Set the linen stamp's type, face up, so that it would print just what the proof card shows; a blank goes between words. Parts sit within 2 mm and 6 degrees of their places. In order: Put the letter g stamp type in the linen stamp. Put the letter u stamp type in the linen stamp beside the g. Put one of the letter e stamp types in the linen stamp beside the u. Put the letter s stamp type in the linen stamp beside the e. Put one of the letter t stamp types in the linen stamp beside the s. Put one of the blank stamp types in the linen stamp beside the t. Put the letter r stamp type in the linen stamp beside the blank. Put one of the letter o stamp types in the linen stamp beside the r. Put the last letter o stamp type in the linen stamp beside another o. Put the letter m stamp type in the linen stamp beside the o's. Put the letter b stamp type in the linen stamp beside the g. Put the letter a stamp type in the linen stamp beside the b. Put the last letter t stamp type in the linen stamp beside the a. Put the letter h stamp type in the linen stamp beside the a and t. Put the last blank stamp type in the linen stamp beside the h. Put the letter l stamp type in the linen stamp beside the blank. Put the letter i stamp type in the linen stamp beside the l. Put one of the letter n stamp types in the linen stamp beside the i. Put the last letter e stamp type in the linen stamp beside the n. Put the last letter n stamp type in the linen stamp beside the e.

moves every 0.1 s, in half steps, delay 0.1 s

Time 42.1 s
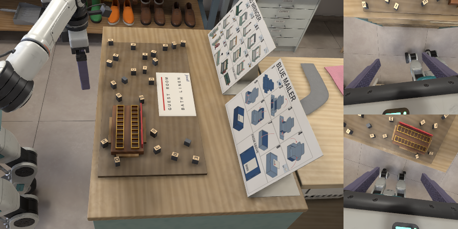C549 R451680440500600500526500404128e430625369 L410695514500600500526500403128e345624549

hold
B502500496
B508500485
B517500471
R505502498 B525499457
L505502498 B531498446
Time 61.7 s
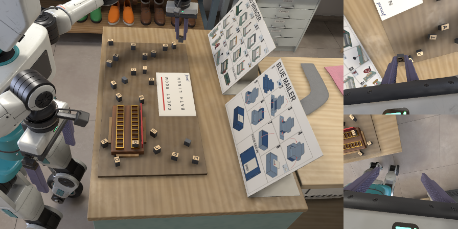C549 R449680356500600500474500403128e399632304 L534724547509599507401508511021e454673548

L463500389497494503500
L463500389497494503500
L465500390497496501500
L466500388499496502500
L464500388499496504500e523496485
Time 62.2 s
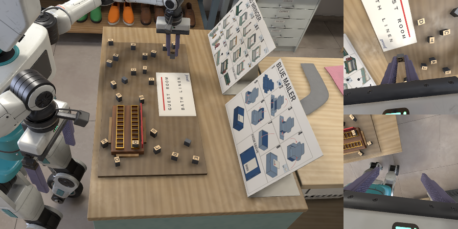C549 R449680356500600500474500403128e399632304 L524724517508599507401508507021e454674548

L463500389497496501500e529496481
L463500389497494501500e535500477
L463502389e542502469
L465500390499496502500e547500462
L465500390499494502500e550500455
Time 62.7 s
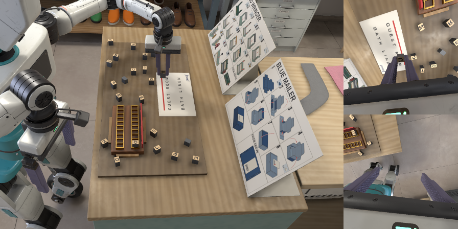C549 R449680356500600500474500403128e399632304 L514724487507600507400507502021e464674540

L464498392e550498448
L464498392497496501500e550498442
Re499500502 L464498392497494501500e549496433
L463496391e548486426
L465496390499496502500e544472418
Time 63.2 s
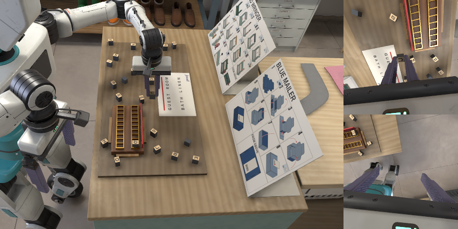C549 R449680356500600500474500403128e399632304 L504724457506600507400506498021e478672523

L465498390499494502500
L464500392
L466506395497496501500
L465514401497496501500
L474526423498496499500
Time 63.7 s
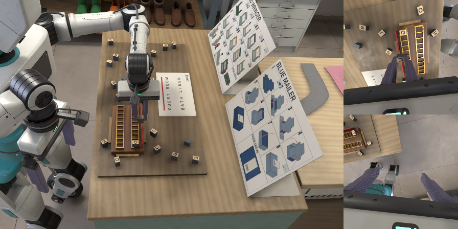C549 R449680356500600500474500403128e399633304 L495725428504600507400505493021e487669497

L483534449
L492526476
L498510493
hold
hold
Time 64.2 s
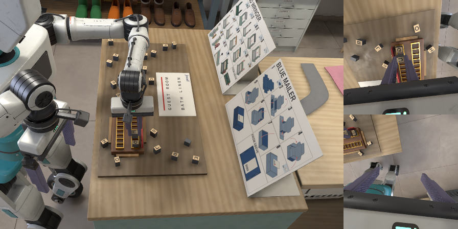C549 R449680356500600500474500403128e399633304 L493730421505600507400506492021e488672491

L502514501
L502528501e500504500
L502532501e500508504
L500526500
L500522500
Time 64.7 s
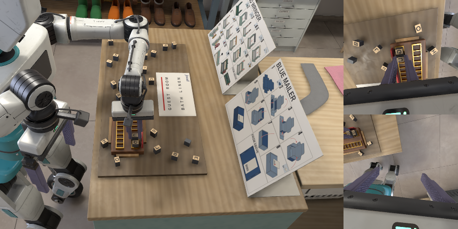C549 R449680356500600500474500403128e399632304 L493736421505600507400505492021e488674492

L500516500
L498510499
hold
hold
L498500499499500502510
L498500499499500502504
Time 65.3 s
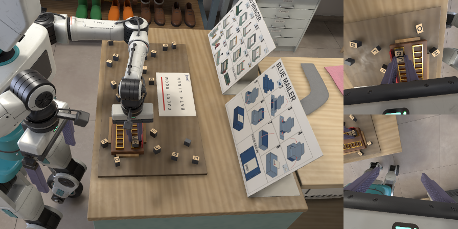C549 R449680356500600500474500403128e399632304 L493738421505600507400506492021e488675492

hold
hold
L502500501
hold
hold
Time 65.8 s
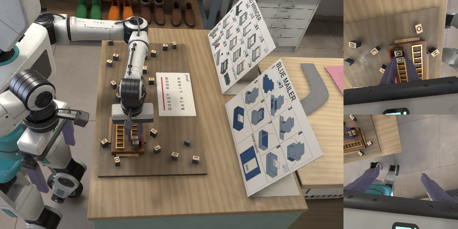C549 R449680356500600500474500403128e399632304 L493738421504600506400505492025e488675492

hold
L500476500
L499456502500498500508
L495456513500488500500
L488468532498472499500
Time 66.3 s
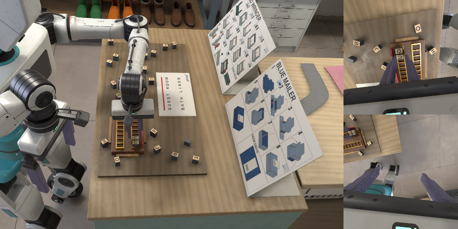C549 R449680356500600500474500403128e399632304 L492731422504600506401505488033e488672493

L478480558496450500500
L471488581496430500500
L464494593496418500500e472494594
L462498599497414503500
L461504601497414503500
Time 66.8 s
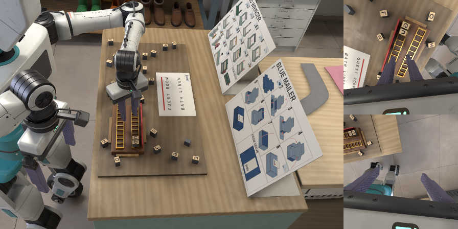C549 R449680356500600500474500403128e399632304 L483728446501600503434503425033e482671516

L461508601499414504500
L462508599500412506500
L462510599500412506500
L460514598500412504500
L462516599502414505500
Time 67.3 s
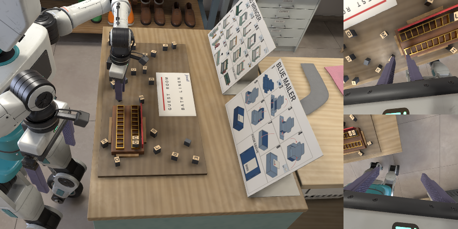C549 R449680356500600500474500403128e399632304 L473731471496600500503501400033e460673543

L463518597503418508500
L466524590503424508500
L474530567503442503500
L483532543503462503500
L492520521
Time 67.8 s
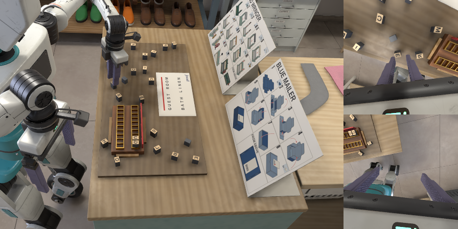C549 R449680356500600500474500403128e399632304 L465738491492600499560504420033e434673557

L498506506502496501500
L500500500
hold
L503504499
L501522498500502500500
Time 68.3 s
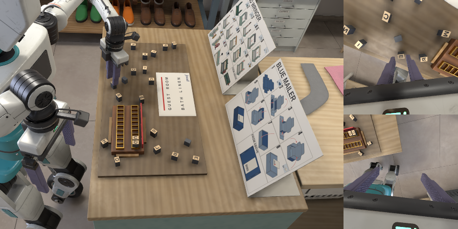C549 R449680356500600500474500403128e399632304 L465739492492600499561504421033e434673558

L498538499500504500500
L500530500
L500512500
hold
hold
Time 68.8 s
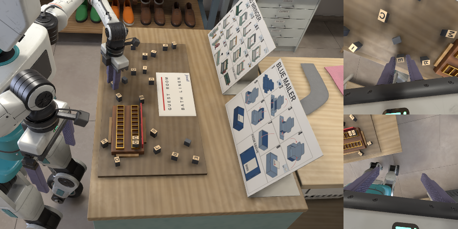C549 R449680356500600500474500403128e399632304 L465744492492600499560504420033e434674557

L500500500500500500485
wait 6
L500500500500500500496
hold
hold
L500474500
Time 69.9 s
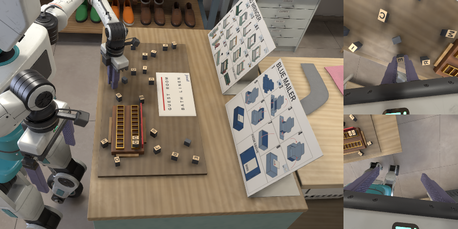C549 R449680356500600500474500403128e399632304 L465745492492600499560504420021e434674557

L500448500
L500436500
L501434498500502500500
L505446487498512499500
L511460470498526499500
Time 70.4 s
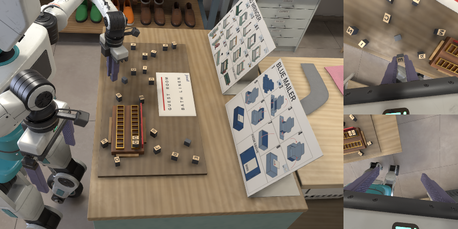C549 R449680356500600500474500403128e399632304 L465730491493600499559504419021e436673557

L523474447499550497500
L533482425499570497500e603492445
L538488412498580495500e608486432
L537492409498584495500e600490425
L535498409498586495500e591496415
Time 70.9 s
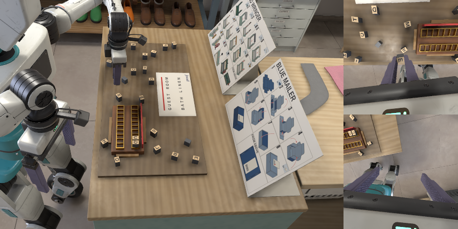C549 R449680356500600500474500403128e399632304 L473724473495600502504502400021e462671542

L538500407500586496500e581496411
L538500407500586496500
L538500407501586496500
L538502407501586498500
L538506407503584499500e542498407
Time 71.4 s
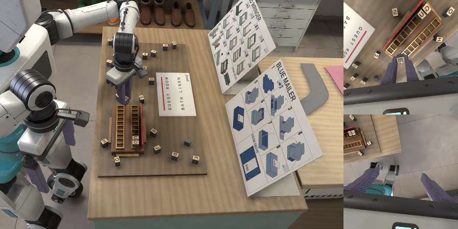C549 R449680356500600500474500403128e399633304 L483724448500600505430503429021e481671516

L536512411503582497500e530478415
L533518419503578497500e522482421
L526524439503558499500e514500441
L517528462500536500500
L508520484500518500500
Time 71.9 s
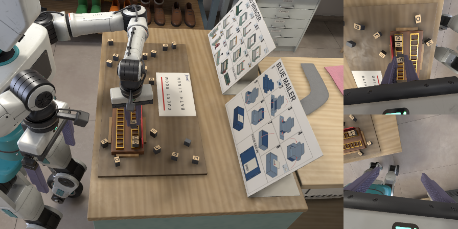C549 R449680356500600500474500403128e399632304 L492728427504600508401505487021e487669497

L504508495
hold
hold
L499514502
L499528502498498499500
